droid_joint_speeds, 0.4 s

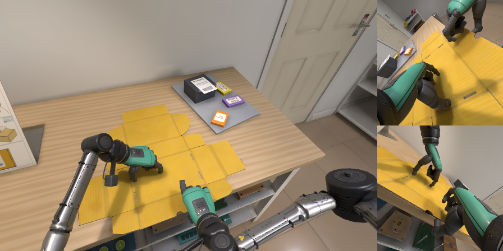R joints 58 36 -95 127 -12 -92 94, 411 -27 22, 42 0 -91, 91 -1 42, 30, tips 16 16 108, 16 77 107, 6 44 74, -10 40 66, -21 39 59. L joints 53 20 -40 70 74 -82 -62, 543 64 17, 1 0 -100, 0 100 0, 49, tips 15 -3 124, 15 -90 125, 6 -44 74, -10 -41 66, -21 -39 59. Torso joints 283. Base. Camera 183 72 614, 64 -27 -72, -35 -94 3

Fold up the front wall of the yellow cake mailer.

[0.10, 0.01, 0.18, 0.04, 0.20, -0.02, -0.16, 0.71, -0.003, 0.000, -0.003, 0.000, 0.000, 0.000, 0.000, 0.000, 0.000, 0.000, 0.000, 0.000, 0.000, 0.000, 0.000, 0.00, 0.00, 0.00, 0.00, 0.00, 0.00, 0.00, 0.46, 0.000, 0.000, 0.000, 0.000, 0.000, 0.000, 0.000, 0.000, 0.000, 0.000, 0.000, 0.000, 0.000, 0.000, 0.000, 0.000, 0.000, 0.000, 0.000]
